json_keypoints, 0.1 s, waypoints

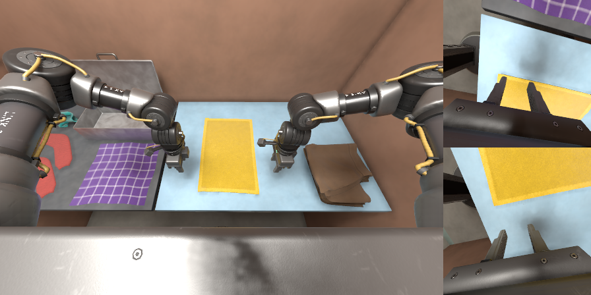R 417 -222 1012, 0 0 -100, 100 0 0, 44. L 416 167 1013, 0 0 -100, 100 0 0, 44. Base. Head 0 57. Camera 111 0 1609, 55 0 -84, 0 -100 0
{"right": {"points": [416.9, -222.5, 1131.8, 385.1, -222.3, 1011.8, 448.9, -222.0, 1011.9]}, "left": {"points": [416.2, 167.3, 1133.0, 448.2, 167.2, 1013.0, 384.3, 167.1, 1013.0]}, "base": [0.0, 0.0, 0.000], "head": [0.002, 0.999]}

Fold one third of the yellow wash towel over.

{"right": {"points": [423.2, -222.6, 1129.3, 390.7, -222.4, 1009.5, 454.5, -222.1, 1009.1]}, "left": {"points": [422.6, 167.3, 1130.5, 453.8, 167.2, 1010.3, 390.0, 167.0, 1010.7]}, "base": [61.6, 0.0, 0.000], "head": [0.003, 0.991]}
